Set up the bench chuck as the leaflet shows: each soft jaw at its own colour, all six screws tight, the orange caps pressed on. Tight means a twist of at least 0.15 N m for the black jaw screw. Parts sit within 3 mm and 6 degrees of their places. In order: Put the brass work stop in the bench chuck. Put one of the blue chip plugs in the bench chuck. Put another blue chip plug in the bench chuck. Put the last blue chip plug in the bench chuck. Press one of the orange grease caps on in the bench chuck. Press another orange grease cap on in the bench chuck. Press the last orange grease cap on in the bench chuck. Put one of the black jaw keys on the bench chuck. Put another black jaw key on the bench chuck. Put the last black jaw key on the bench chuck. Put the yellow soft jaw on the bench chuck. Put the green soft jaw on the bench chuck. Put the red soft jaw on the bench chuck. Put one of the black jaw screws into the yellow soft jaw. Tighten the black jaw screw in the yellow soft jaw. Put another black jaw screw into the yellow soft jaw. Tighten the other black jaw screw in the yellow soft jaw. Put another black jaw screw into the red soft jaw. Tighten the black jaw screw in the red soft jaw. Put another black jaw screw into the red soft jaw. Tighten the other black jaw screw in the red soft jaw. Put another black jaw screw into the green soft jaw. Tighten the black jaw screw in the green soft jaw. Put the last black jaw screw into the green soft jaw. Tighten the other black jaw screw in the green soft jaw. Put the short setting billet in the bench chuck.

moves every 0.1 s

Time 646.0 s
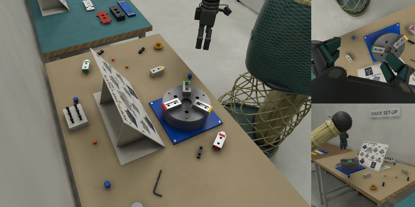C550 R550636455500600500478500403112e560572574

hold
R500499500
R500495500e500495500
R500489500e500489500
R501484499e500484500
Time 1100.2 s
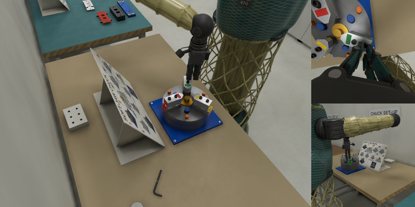C550 R540666434499600500507500600010e447576503

hold
hold
R501501503500489500514
R501501506500476500506
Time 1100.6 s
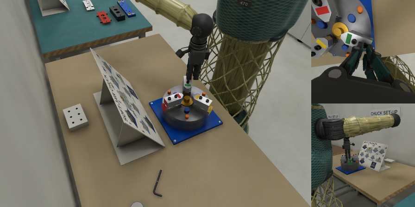C550 R540666435499600500497500600014e447576503

R500501507500463500500
R498500507500453500500e499493505
R497500506501450500500e498495506
R496499506500451500500
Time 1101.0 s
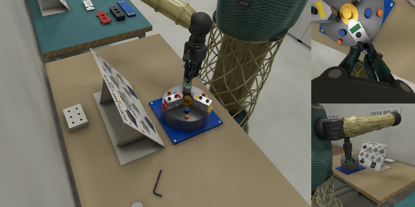C550 R539666438500600500434500575017e447574505

R494499505500452500500
R493499504500452501500e498492507
R493500502500451500500e499493506
R493500501501451500500e499493505
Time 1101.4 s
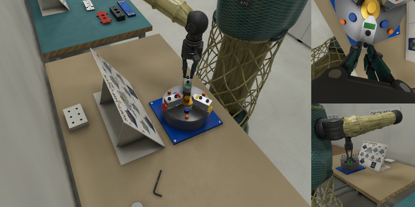C550 R536666439500600500400500510017e446570508

R492500499501451501500e499495504
R493500498500451500500e500495504
R493499497500452500500e501493502
R494499495500452500500e501493500
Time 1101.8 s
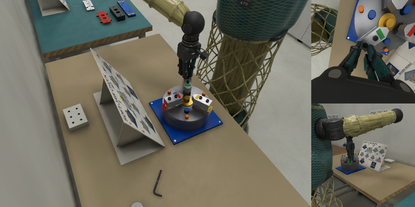C550 R533666438500600500420500440017e446567510

R495500494500451500500e502495498
R496500493500451501500e501495498
R497499493500456501500e502495496
R498499495500465500500e502496497
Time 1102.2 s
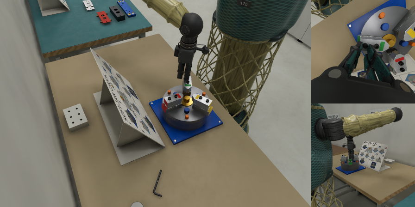C550 R531666435499600500477500403017e446565509

R500499496500477500500e500497499
R501500498500489500500
hold
R500500500
hold
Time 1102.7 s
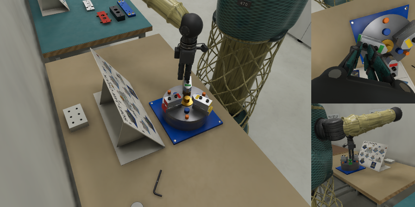C550 R531666435500600500492500400017e447564509

R500500500500501500483
hold
hold
hold
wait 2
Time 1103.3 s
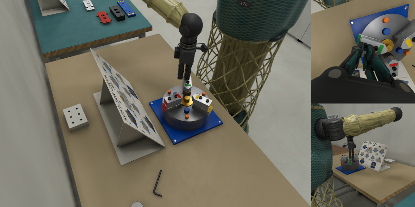C550 R531666435500600500491500400010e447564509

R501500502500511500500
R501500504500524500500
R502500506500536500500
R504501507500544500500e497507504
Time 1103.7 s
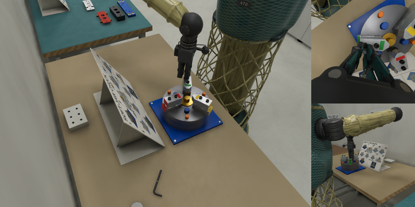C550 R531666436499600500459499409010e446564509

R505501507500547500500e498508502
R506501506500547499500e499507501
R507501505501547499500e499506499
R508501503501547499500e499509498
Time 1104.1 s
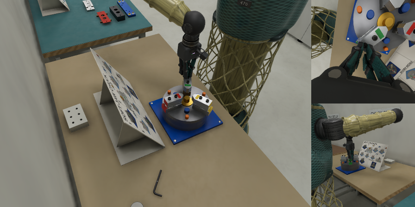C550 R534666439499600500409499459010e446567510

R508501502500547499500
R508501501500548499500
R508501500500549499500e501508495
R508501498500549499500e501509494
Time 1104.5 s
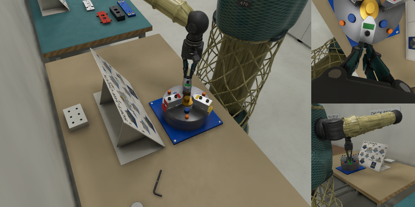C550 R537666439499600500405499531010e446570508

R507501497500548499500e502509493
R506501496500549499500e501509494
R505501495500549499500e501508495
R504501495500543499500e501509496
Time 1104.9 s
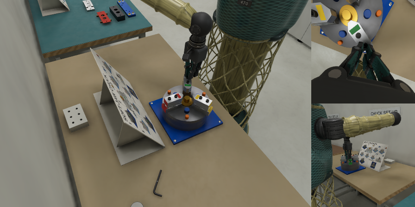C550 R540666437499600500451500587010e447573504

R502501496500532499500
R501501497500526499500
R501501498500524500500
R501501498500524500500
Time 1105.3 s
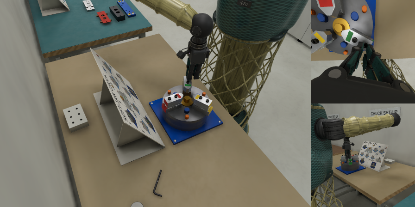C550 R540666435499600500493500600010e447575503

R500501498500524500500
R500501499500518500500e499507501
R500501500500509500500
hold
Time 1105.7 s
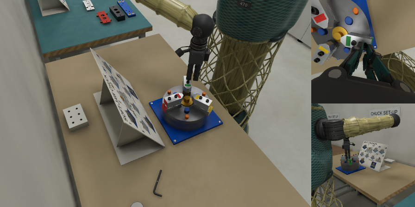C550 R540666433499600500517501598011e447577503

hold
R500500500500500500500
hold
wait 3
R500500500500500500515
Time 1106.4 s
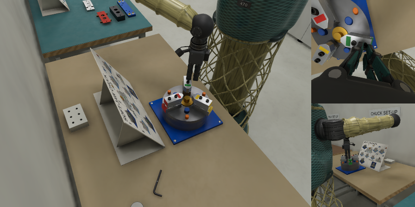C550 R540666433499600499518501598011e447577503

R500500500500500500507
hold
hold
hold
hold
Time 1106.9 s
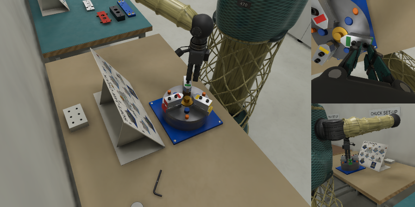C550 R540666433499600499518501598018e447577503

R501494501
R501486501
R501476501501501500500
R500469501
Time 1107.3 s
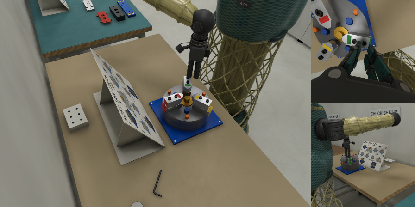C550 R540660434499600500518500598018e447573504

R500472500500500500500
R500482500
R500492500
R500497499
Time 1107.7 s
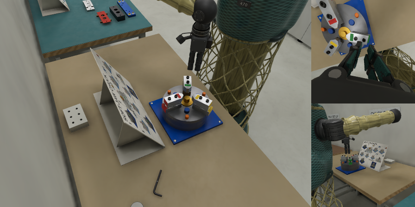C550 R540651434499600500518500598018e447568505

hold
hold
B500500501
B500500507
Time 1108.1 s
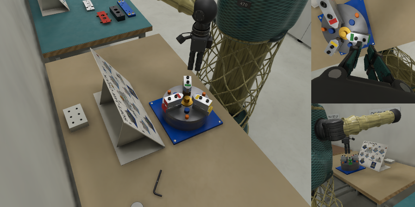C550 R540651434499600500518500598018e447567505

B500500518
B500500531
R502500498 B499500543
B499500554
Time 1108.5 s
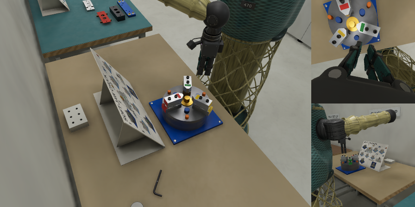C550 R551651425499600500508500600018e450567489

B499500563
B499500569
B499500573
R502500500 B498500574
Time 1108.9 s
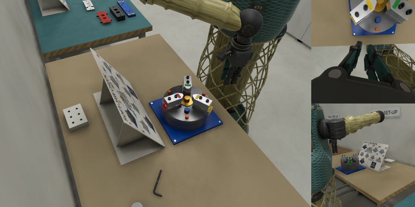C550 R575651412499600500486500599018e462567454

B498500573
R501500501500499500500 B499500570
R500500500 B499500564
B499500556
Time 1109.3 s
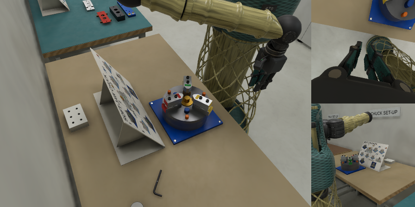C550 R601651404499600500465500594018e482567422

B499500546
R499499501 B499500534
B499500522
R499500501500501500500
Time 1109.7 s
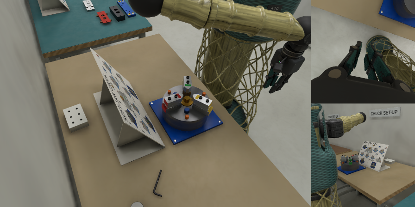C550 R612651403499600500457500590018e495567407

R499500501
hold
hold
hold
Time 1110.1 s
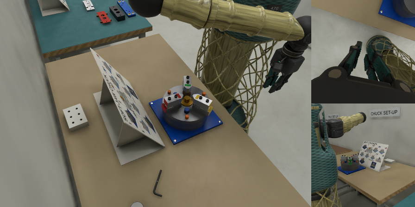C550 R612651403499600500458500591018e495567407

R495497497500499500540
R486495493500497500540
R473497486500495500540
R461502480500493500500
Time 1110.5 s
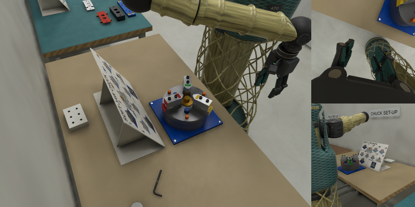C550 R603650399499600500452500588058e489567412

R451506474500492500500e459509534
R446508471500492500500e459512537
R444510470500491500500e464509537
R444511470500491501500e468508535
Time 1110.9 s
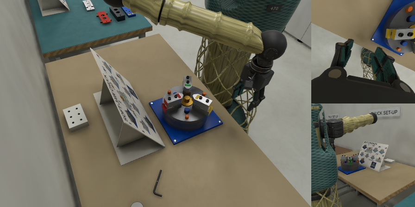C550 R579654386500600500441500581061e471570428

R444511469499491501500e471509534
R444511469499491501500e477508530
R444512469500491501500e481507526
R444512468500491500500e483507524
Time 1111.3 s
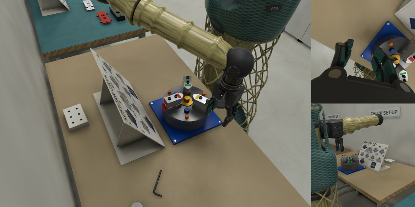C550 R553659373500600501430500572061e461574442

R445511467499491500500e487505520
R447511465499491501500e491505514
R449511463499491501500e495505508
R450511461499491501500e498504503
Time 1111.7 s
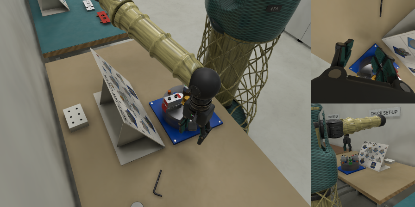C550 R529665357501600500421500561061e456577448

R451511460499491501500e502505496
R452511458499491501500e505504491
R454511455499491501500e508505486
R457511452499491501500e512508480
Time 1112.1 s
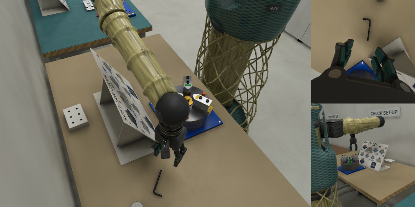C550 R508670339501600501413500550061e458579445

R460512450499491501500
R463513450499491501500
R467512454499492501500
R473513461499493501500
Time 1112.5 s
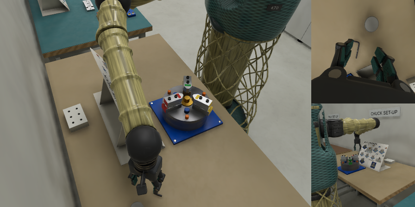C550 R491676319501600501408500538061e466583433

R482512473499495501500
R491511484499497501500
R498505493
R502501498499499501500
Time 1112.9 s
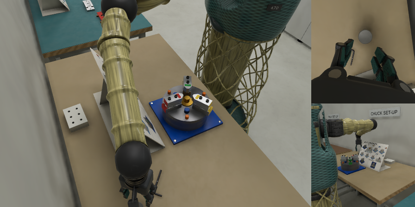C550 R486679313500600501406500534061e471586427

hold
hold
hold
R501499500
R501498500
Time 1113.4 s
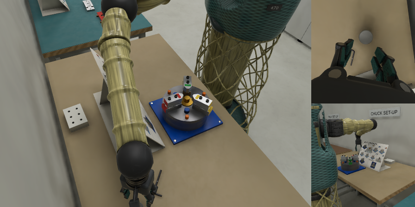C550 R487680313500600500406500534061e472586426

hold
hold
hold
R499501496e505497494
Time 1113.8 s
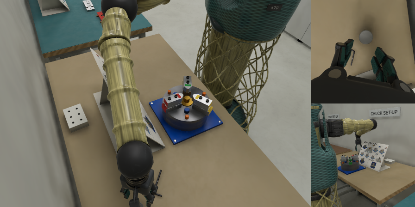C550 R487679312500600500406500534061e472586426

R498505490
R497510485
R495516484
R496520487
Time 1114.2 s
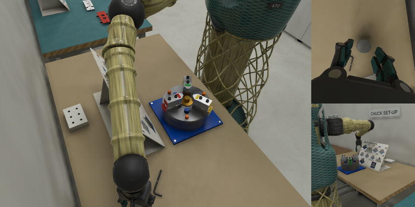C550 R484685306500600501406500534061e477588421

R498523494
R500519499
R501513500
R501506500
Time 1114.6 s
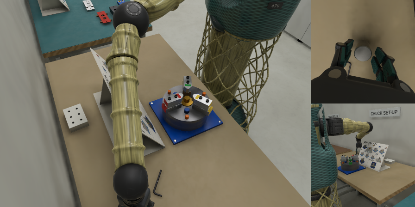C550 R484693305500600501406500534061e481593418

hold
hold
hold
R501499501499500500460
R501499501500500500460
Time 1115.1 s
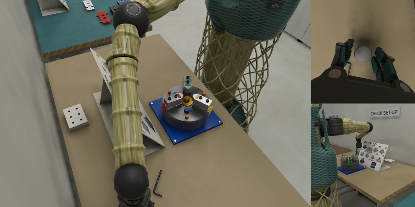C550 R484693305500600500406500534055e480593418

R500499500500500500460
R500499500500500500490
R500499500500500500490
R500499500500500500490
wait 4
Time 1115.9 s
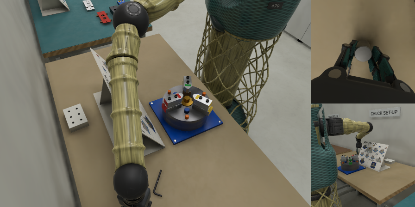C550 R484693305500600500406500534043e480593418

R501492501
R504484504
R513475517
R524469531
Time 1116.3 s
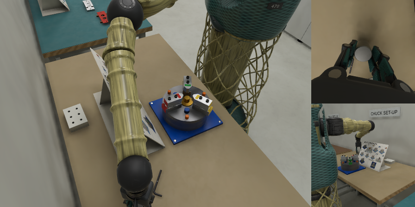C550 R487687310500600500406500534043e476589421

R530468543
R535471549500500500500e469481534
R537474551e473487534
R537476551
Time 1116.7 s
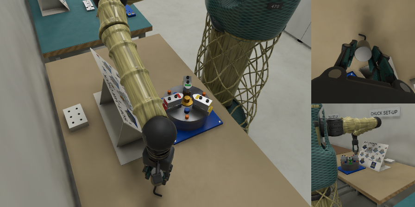C550 R503676331499600499406499534043e464581436

R536475552
R536475554
R535475555
R533476554
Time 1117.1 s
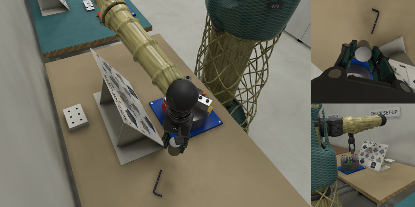C550 R518666354499600499406500534043e455576450

R530476555e485497529
R527476557
R523476559
R520476560
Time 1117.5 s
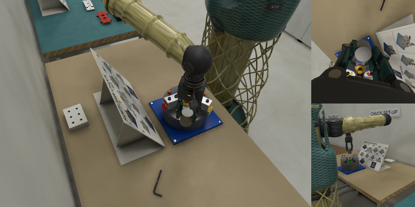C550 R529657379500600499406500534043e449575463

R514477562
R509479562
R506483557
R505487549
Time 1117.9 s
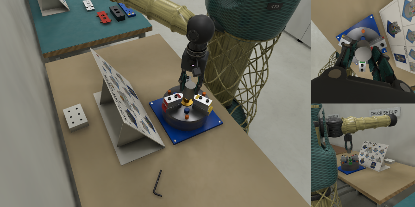C550 R533649405500600499406500534043e443576481

R504495535
R502500521
R501501510
hold
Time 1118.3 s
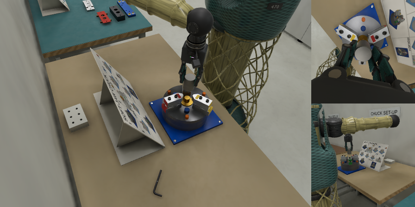C550 R533650413500600500406500534043e441578489

hold
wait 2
R501499500
R501501500
R502503499
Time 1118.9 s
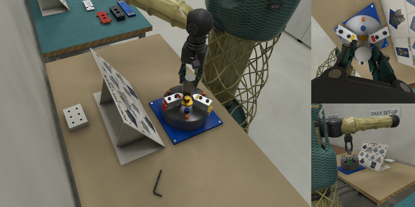C550 R533651413500600500406500534043e441578488

R502503499
R501502500
R501502500
R501503500
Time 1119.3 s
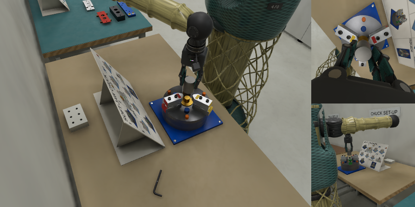C550 R534653412500600500406500534043e441578487

R501503501
R501503501
R501503501
R501503500
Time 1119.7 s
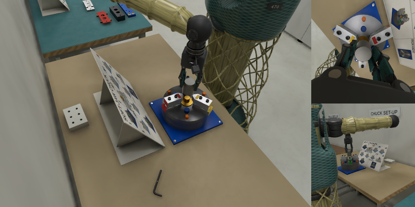C550 R534656412500600500406500534043e442579487

R501502500
R501502500
R501502500
R501503501
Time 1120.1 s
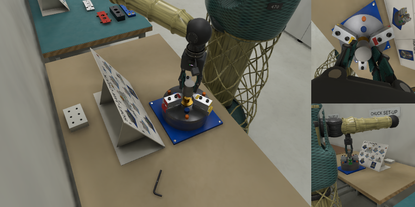C550 R534658412500600500406500534043e442579486

R501503501
R501503500
R501502500
R501502501
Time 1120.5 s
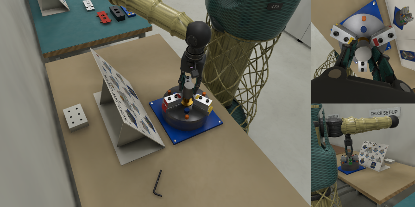C550 R534660412500600500406500534043e442579486

R501503501
R501503501
R501503500
R501502500
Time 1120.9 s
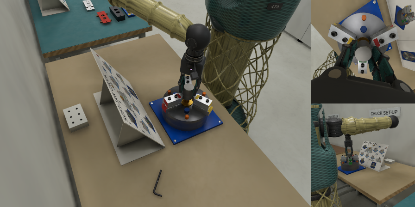C550 R534663412500600500406500534043e442580485

R501502500
R501501500
R501500501
R501498501
hold
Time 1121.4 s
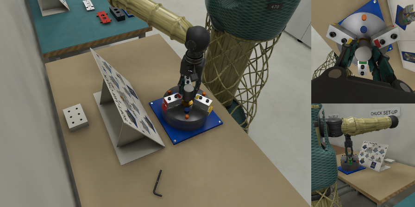C550 R534665412500600500406500534043e442580485

R501498500501500500500
hold
hold
R501500501500500500515
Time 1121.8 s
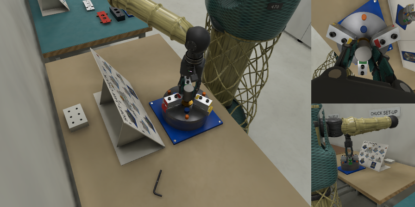C550 R534665412500600501406500534043e442580484

R501500501500500500512
hold
hold
hold
hold
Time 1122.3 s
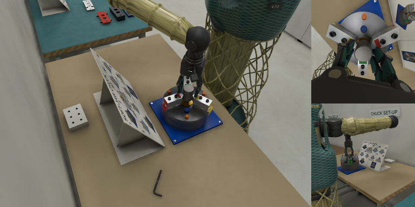C550 R534665412500600501406500534055e442580484

hold
R501492500500500500524
R500483500
R498471501
